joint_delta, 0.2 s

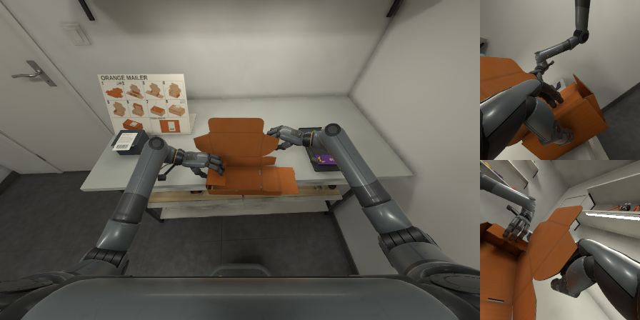R joints 18 38 -12 96 102 -56 -62, 596 -130 945, 24 57 -79, 31 73 62, 14, tips 17 31 124, 25 62 125, 6 62 125, -14 62 121. L joints 10 23 -5 101 88 -86 -69, 488 110 885, 0 -48 -88, -1 88 -48, 57, tips 17 -11 124, 27 -83 124, 6 -85 124, -16 -81 121. Torso joints 696. Base. Head 0 52. Camera 125 0 1444, 62 0 -79, 0 -100 0

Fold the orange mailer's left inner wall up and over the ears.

R501499499499500500500499t500500500i500500500m500500500r500500500 L511509479503473499513483t500496500i500504500m500503500r500503500 B500500500 E500500
